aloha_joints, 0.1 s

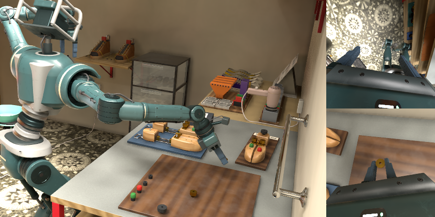R joints 81 109 -87 86 -106 53 27, 320 -757 112, 39 -44 -80, -69 -72 6, 24. L joints 0 126 31 118 -44 95 -139, 301 288 316, 0 0 -100, 0 -100 0, 110. Torso joints 318. Base. Camera -756 -1481 728, 68 66 -32, 72 -69 7
[0.004, 2.206, 0.539, 2.068, -0.764, 1.655, -2.429, 1.00, 1.421, 1.897, -1.523, 1.497, -1.842, 0.920, 0.469, 0.22, 0.318, 0.000, 0.000, 0.000]

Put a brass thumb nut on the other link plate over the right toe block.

[0.004, 2.205, 0.538, 2.068, -0.764, 1.655, -2.430, 1.00, 1.395, 1.935, -1.501, 1.692, -1.844, 0.932, 0.507, 0.16, 0.318, 0.000, 0.000, 0.000]
